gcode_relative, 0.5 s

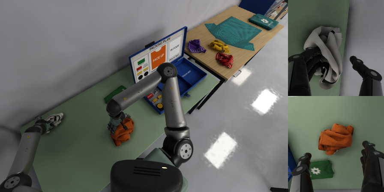R 418 -123 211, -1 -1 -100, -2 100 -1, 126, tips 0 -75 145, 23 74 147, 0 74 147, -23 74 147. L 852 296 81, 67 7 -74, 74 -3 67, 72, tips 0 46 145, 23 -44 147, 0 -44 147, -23 -44 147. Base. Camera 107 -30 1053, 38 -36 -85, -66 -75 3

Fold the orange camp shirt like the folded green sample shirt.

T1 G91 G1 X-0.4 Y0.1 Z0.2
T2 G91 G1 X-33.5 Y-3.4 Z56.4 A0.0 B0.0 C0.0 S78.9
T2 M100 (thumb) 0.0 3.4 0.1
T2 M100 (index) 0.0 -2.8 -0.1
T2 M100 (middle) 0.0 -3.9 0.1
T2 M100 (ring) 0.0 -2.9 0.1
